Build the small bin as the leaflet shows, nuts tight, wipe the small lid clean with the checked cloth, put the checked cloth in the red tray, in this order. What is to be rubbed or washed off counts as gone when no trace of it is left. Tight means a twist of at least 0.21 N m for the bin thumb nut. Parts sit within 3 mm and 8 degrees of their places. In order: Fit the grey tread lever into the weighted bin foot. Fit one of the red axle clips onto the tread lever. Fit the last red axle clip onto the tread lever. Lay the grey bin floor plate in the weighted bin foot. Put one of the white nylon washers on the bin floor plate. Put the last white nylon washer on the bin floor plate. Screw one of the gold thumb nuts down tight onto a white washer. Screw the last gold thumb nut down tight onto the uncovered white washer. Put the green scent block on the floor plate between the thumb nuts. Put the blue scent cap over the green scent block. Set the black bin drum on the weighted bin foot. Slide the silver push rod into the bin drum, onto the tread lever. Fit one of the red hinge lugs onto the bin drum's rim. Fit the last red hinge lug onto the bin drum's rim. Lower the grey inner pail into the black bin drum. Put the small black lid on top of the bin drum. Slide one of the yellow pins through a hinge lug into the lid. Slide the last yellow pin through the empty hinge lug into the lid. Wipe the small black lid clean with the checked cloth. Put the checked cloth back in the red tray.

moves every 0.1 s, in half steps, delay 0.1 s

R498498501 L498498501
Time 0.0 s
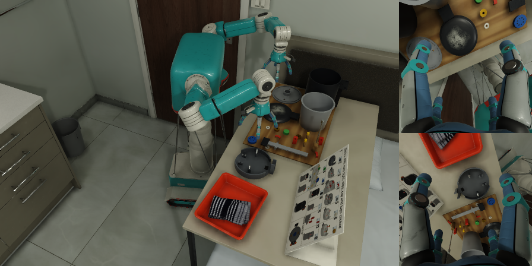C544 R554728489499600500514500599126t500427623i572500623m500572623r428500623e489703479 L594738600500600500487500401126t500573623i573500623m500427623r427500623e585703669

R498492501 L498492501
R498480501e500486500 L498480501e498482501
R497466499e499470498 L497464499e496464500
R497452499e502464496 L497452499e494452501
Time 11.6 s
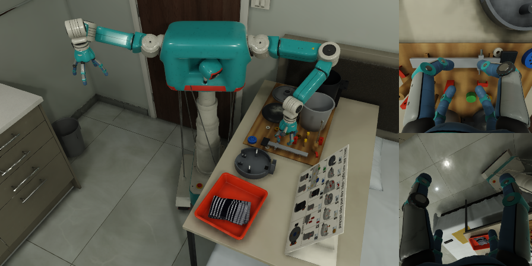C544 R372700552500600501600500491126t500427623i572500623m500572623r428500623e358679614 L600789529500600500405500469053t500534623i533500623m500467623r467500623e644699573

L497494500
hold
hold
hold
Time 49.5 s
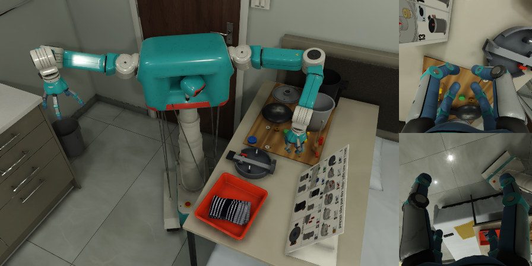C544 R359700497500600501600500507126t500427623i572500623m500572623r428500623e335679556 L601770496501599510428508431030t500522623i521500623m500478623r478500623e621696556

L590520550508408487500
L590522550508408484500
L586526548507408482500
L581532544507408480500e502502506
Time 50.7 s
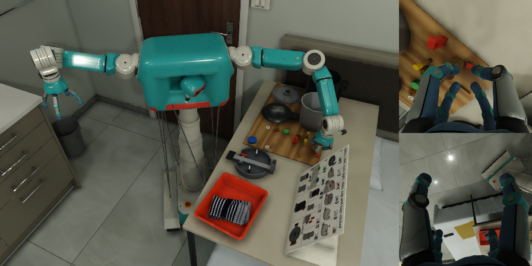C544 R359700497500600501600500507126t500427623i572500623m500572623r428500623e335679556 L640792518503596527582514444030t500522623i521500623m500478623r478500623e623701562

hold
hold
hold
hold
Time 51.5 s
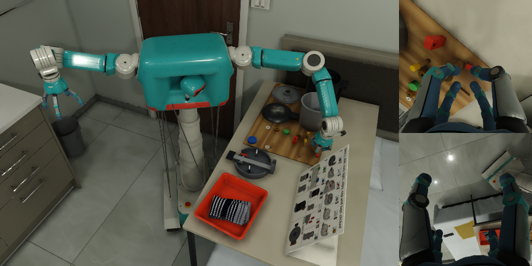C544 R359700497500600501600500507126t500427623i572500623m500572623r428500623e335679556 L640795518503596527582514444024t500518623i519500623m500481623r481500623e623703561

L498516501t500495500i495500500m500505500r505500500
L498506501t500495500i494500500m500505500r505500500
L500506503t500495500i494500500m500505500r506500500
L501512502t500495500i494500500m500505500r506500500
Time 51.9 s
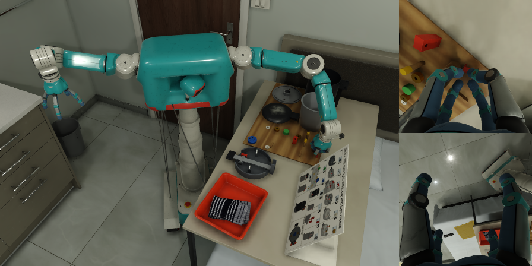C544 R359700497500600501600500507126t500427623i572500623m500572623r428500623e335679556 L639799518503596527582514444013t500513623i513500624m500486623r486500623e623706560

L500514500t500495500i494500500m500505500r506500500
L499512498t500495500i494500500m500506500r506500500
L497508490t500495499i494500499m500506499r506500499
L497502480t500496499i496500498m500505499r504500499
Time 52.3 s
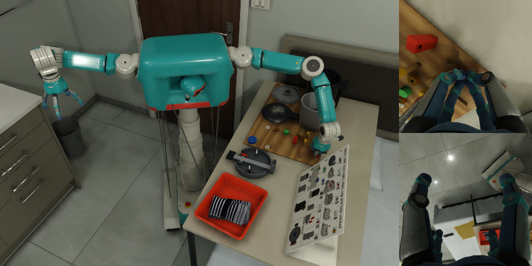C544 R359700497500600501600500507126t500427623i572500623m500572623r428500623e335679556 L639802518503596527582514444003t500508624i508500625m500491624r492500624e622708559

L496502471t500486491i478500485m500521486r520500487
L496502471t500474481i463500467m500535469r534500469
L495502474t500467470i457500451m500542452r541500452
L495498474m500540454
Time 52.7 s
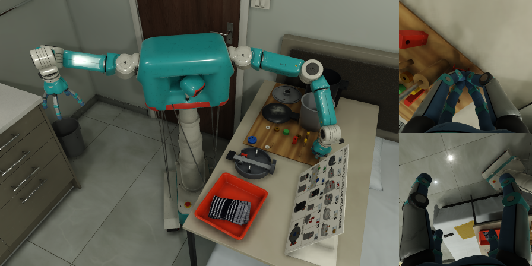C544 R359700497500600501600500507126t500427623i572500623m500572623r428500623e335679556 L639803513503596528582514444000t500506623i505500624m500494623r495500623e621710555

L497496472t500469471i459500453m500540455r540500454
L495496474
L498498484
L499496496
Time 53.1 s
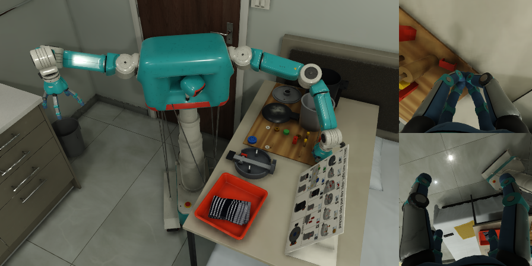C544 R359700497500600501600500507126t500427623i572500623m500572623r428500623e335679556 L638803507502596528582514445000t500505623i505500623m500495623r495500623e619713550

L501480502t500472474i461500457m500537459r538500458
L501468502t500477481i466500468m500532470r533500469
L501474502t500482487i473500478m500525479r526500479
L498490501t500489492i481500487m500517488r517500488
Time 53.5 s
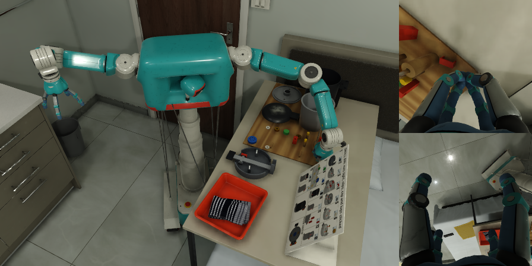C544 R359700497500600501600500507126t500427623i572500623m500572623r428500623e335679556 L638799506503596527582514444000t500505622i505500623m500495623r495500623e619711551

Lt500495497i491500495m500507495r508500495
Lt500498498i496500498m500503498r503500498
L501498504500502500500t500498498i496500497m500503497
L504494515500510503500t500502499i501500499m500499499r498500499
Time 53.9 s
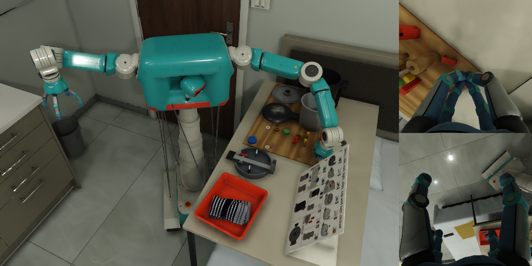C544 R359700497500600501600500507126t500427623i572500623m500572623r428500623e335679556 L637798506503596527582514444002t500508623i506500624m500492623r493500623e619710551

L505492526496518505500t500510500i511500500m500490500r489500500
L506490531495522506500t500516499i517500500m500485500r483500500
L507490532495524506500t500514500
L507490532495524506500t500508500
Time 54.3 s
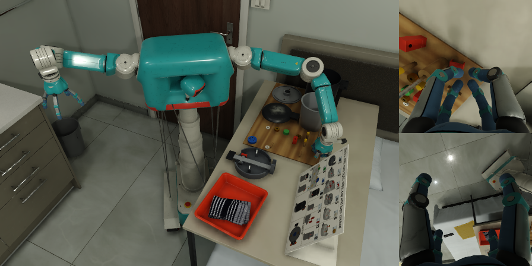C544 R359700497500600501600500507126t500427623i572500623m500572623r428500623e335679556 L639797511503597525573515433023t500519622i517500623m500483623r483500623e621707556

L504490529496522505500t500502500i504500500r496500500
L502492519498514504500t500499500m500499500r499500500
L500496507
Lr501500500
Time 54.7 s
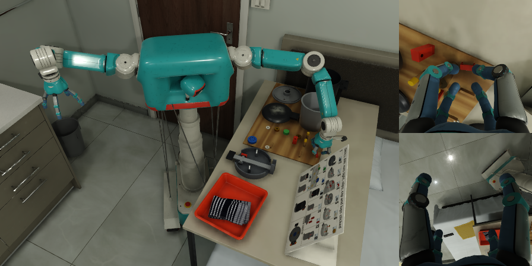C544 R359700497500600501600500507126t500427623i572500623m500572623r428500623e335679556 L639796516502597522563516424032t500523622i523500624m500477623r477500623e623703562

Li499500500
L500498500t500500501m500501500
Lt500499501r501500500
hold
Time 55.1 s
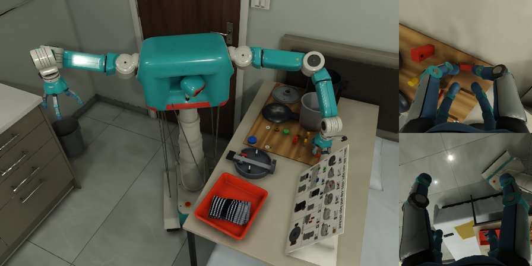C544 R359700497500600501600500507126t500427623i572500623m500572623r428500623e335679556 L639796516502597522563516424032t500523623i522500623m500477623r477500623e623704562

hold
L501510504
L502520506
L502522506
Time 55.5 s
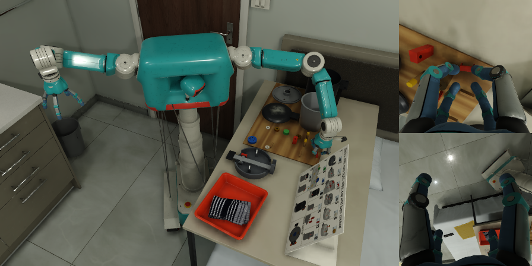C544 R359700497500600501600500507126t500427623i572500623m500572623r428500623e335679556 L639798516502597522563516424030t500522623i522500623m500478623r478500623e623704562

L501518504500502500500
L500518503
L498516501
L498514501
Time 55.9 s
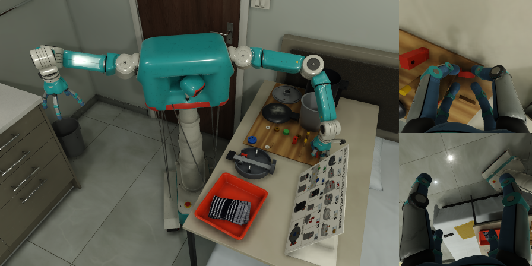C544 R359700497500600501600500507126t500427623i572500623m500572623r428500623e335679556 L640802517502597522562516423030t500522623i522500623m500478623r478500623e623707561

L501514502
L501508502
hold
hold
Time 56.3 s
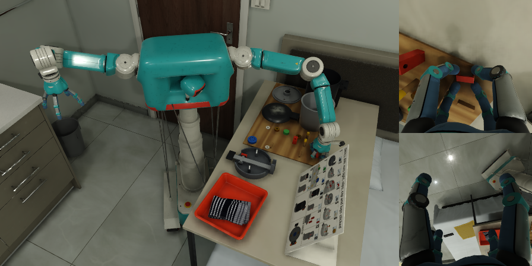C544 R359700497500600501600500507126t500427623i572500623m500572623r428500623e335679556 L640805517502597522562516424030t500522623i522500623m500478623r478500623e623709560

Lt500495500i494500500m500504500r505500500
hold
Lt500494500i494500500r505500500
Lt500494500i494500500m500504501r505500500
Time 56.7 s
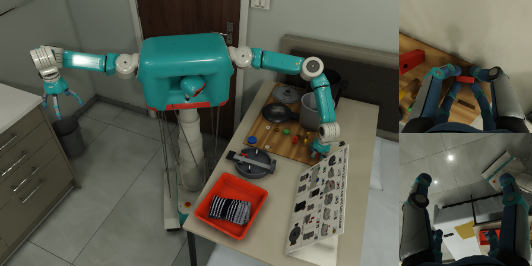C544 R359700497500600501600500507126t500427623i572500623m500572623r428500623e335679556 L640805517503597522562516423023t500517623i518500624m500481623r482500623e623709560

Lt500494500i494500500m500504501r505500500
Lt500500499i494500499m500505500r500500499
Lt500497498i495500498m500504498r505500498
Lt500493496i491500495m500509495r510500495
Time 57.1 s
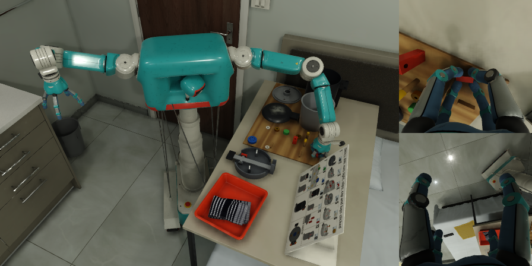C544 R359700497500600501600500507126t500427623i572500623m500572623r428500623e335679556 L640805517503597522562516424019t500515624i514500624m500483624r483500624e623709560

Lt500489495i487500492m500513493r515500493
Li486500492m500513493
Li487500493r514500493
Li488500494
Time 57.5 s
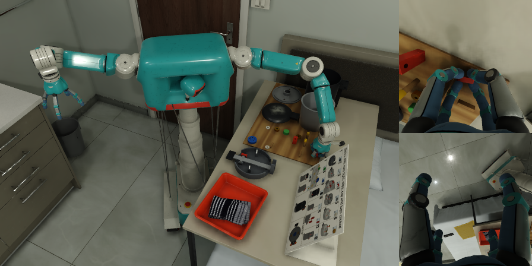C544 R359700497500600501600500507126t500427623i572500623m500572623r428500623e335679556 L640805517503597522562516424015t500513623i512500623m500484622r484500623e623709560

hold
hold
hold
L500500500
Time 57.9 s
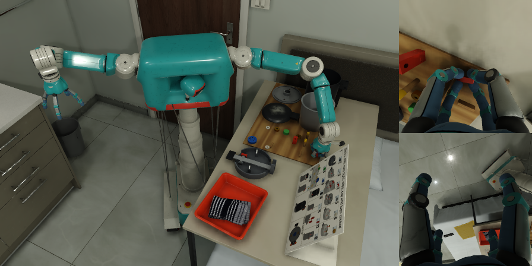C544 R359700497500600501600500507126t500427623i572500623m500572623r428500623e335679556 L640805517502597522562516424015t500513623i512500623m500485622r484500623e623709560

hold
hold
hold
L495494494
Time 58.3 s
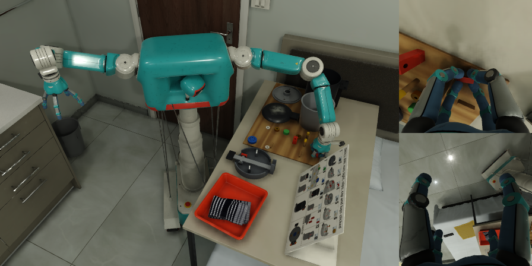C544 R359700497500600501600500507126t500427623i572500623m500572623r428500623e335679556 L640805517503597522562516424015t500513623i513500623m500485622r484500623e623709560

L492488486
L488490477m499511495
L483494470m499511495
L479496466m499511495e490504470
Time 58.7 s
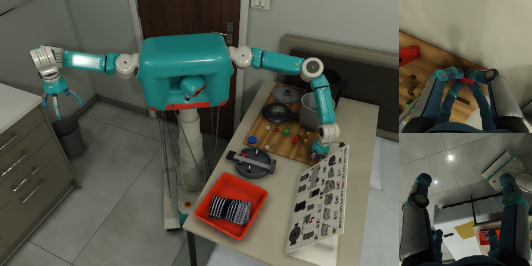C544 R359700497500600501600500507126t500427623i572500623m500572623r428500623e335679556 L638804513503597522562516424014t500512623i512500623m500485622r484500623e622709559

L480498467m498511495
L488504477m498511495
L493510490m498511495
Lm498512494
